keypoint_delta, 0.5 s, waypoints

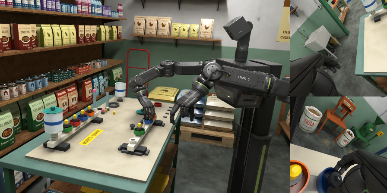R 42 495 1321, 1 100 0, 68 0 -73, 36, tips 12 15 104, 20 63 105, 5 63 106, -8 34 55, -18 33 50. L 155 334 873, 0 100 0, 91 0 42, 69, tips 13 2 105, 20 -80 105, 5 -80 105, -8 -33 55, -18 -33 50. Base. Camera 598, 1 28 96, 100 -5 0

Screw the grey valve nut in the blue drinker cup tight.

R500499500494500498509500501t500500500i500500500m500500500r500500500l500500499 L501500500495499499503499503t500499500i500500500m500500500r500499499l500500500 B500500500
